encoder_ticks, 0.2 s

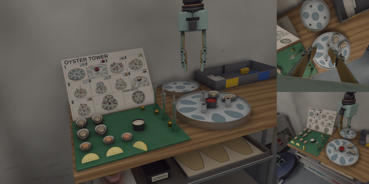R joints -25 55 69 0 54 -33, 921 407 203, 2 1 -100, 85 -53 2, 59. Torso joints 222. Base. Camera 400 -472 505, 25 89 -38, 95 -31 -9
1767,2671,2838,2045,2666,1673,59,222,0,0,2048

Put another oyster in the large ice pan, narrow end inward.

1747,2616,2942,2051,2634,1639,59,222,0,0,2048
